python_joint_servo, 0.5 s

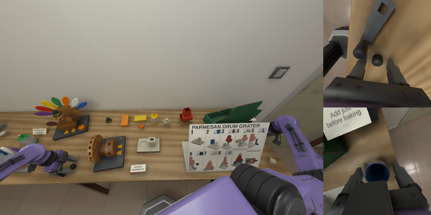R joints 136 122 52 64 -83 -82 4, 234 -800 885, 22 -13 -97, -51 -86 0, 80. L joints 93 61 57 82 -47 -69 -72, 508 368 869, -5 -25 -97, 98 -19 0, 52. Torso joints 829. Base. Camera 125 -31 1548, 65 -27 -71, -38 -92 0
right.servo_j([2.369, 2.121, 0.908, 1.110, -1.446, -1.423, 0.064])
right.gripper.move(0.080)
left.servo_j([1.620, 1.060, 0.989, 1.429, -0.826, -1.204, -1.255])
left.gripper.move(0.052)
torso.move(0.829)
base.move(0.000, 0.000, 0.000)

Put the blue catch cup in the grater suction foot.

right.servo_j([2.370, 2.121, 0.908, 1.103, -1.436, -1.427, 0.058])
right.gripper.move(0.065)
left.servo_j([1.619, 1.059, 0.989, 1.428, -0.826, -1.204, -1.255])
left.gripper.move(0.036)
